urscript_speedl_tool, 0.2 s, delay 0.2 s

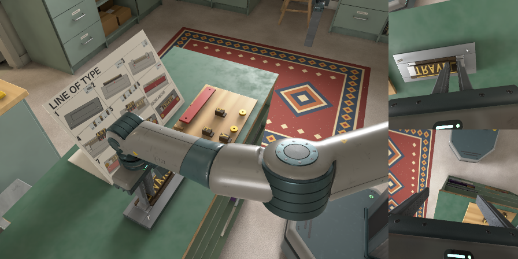R 375 509 887, 0 100 0, -37 0 -93, 128. L -151 706 397, 0 100 0, -48 0 -88, 19. Camera 1604, -2 74 67, 100 3 0

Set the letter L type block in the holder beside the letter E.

speedl(in_tool([0.001, -0.002, 0.000, 0.00, 0.00, 0.00]), a=5) # right
rq_move(0) # right
speedl(in_tool([0.001, -0.002, 0.000, 0.00, 0.00, 0.00]), a=5) # left
rq_move(193) # left
